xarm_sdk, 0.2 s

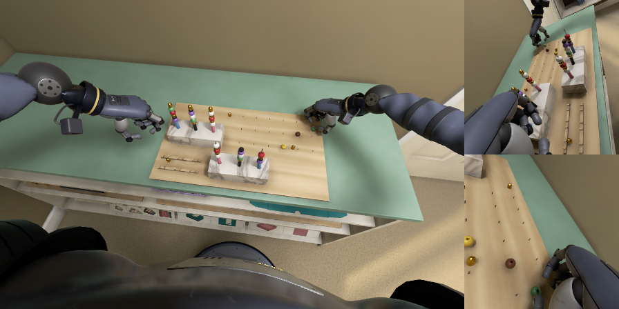R 604 -214 33, -5 5 -100, 70 71 0, 15, tips 18 26 106, 17 68 108, 6 44 74, -10 41 66, -22 39 59. L 399 279 161, -5 -4 -100, -58 81 0, 11, tips 18 -29 106, 18 -65 108, 6 -43 74, -10 -41 66, -22 -39 60. Base. Head 8 60. Camera 117 9 609, 50 7 -86, 14 -99 0
right.set_servo_cartesian([604.3, -213.5, 33.0, 179.9, -4.3, 135.6])
right.set_gripper_position(133)
right.move_thumb(17.5, 25.8, 106.2)
right.move_index(17.3, 68.0, 108.0)
right.move_middle(6.2, 43.6, 74.1)
right.move_ring(-9.8, 40.7, 65.7)
right.move_little(-21.6, 39.4, 59.3)
left.set_servo_cartesian([399.2, 278.7, 161.3, -179.9, -3.9, -144.4])
left.set_gripper_position(94)
left.move_thumb(17.8, -28.5, 106.1)
left.move_index(17.6, -65.0, 107.7)
left.move_middle(6.2, -43.3, 73.8)
left.move_ring(-10.1, -40.6, 65.6)
left.move_little(-21.7, -39.1, 59.5)
base.move(0.0, 0.0, 0.0)
head.move(8.2, 59.8)

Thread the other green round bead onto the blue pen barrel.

right.set_servo_cartesian([606.3, -215.7, 32.4, 179.9, -4.0, 135.6])
right.move_thumb(17.5, 26.4, 106.8)
right.move_index(17.2, 68.5, 108.0)
right.move_middle(6.3, 43.7, 74.3)
right.move_ring(-9.9, 40.3, 66.0)
right.move_little(-21.4, 39.4, 59.4)
left.set_servo_cartesian([399.0, 278.6, 161.0, -179.8, -3.9, -144.4])
left.set_gripper_position(95)
left.move_thumb(17.5, -28.6, 106.7)
left.move_index(17.4, -64.6, 107.6)
left.move_middle(6.2, -43.4, 73.5)
left.move_ring(-10.2, -40.5, 65.4)
left.move_little(-21.3, -38.8, 59.2)
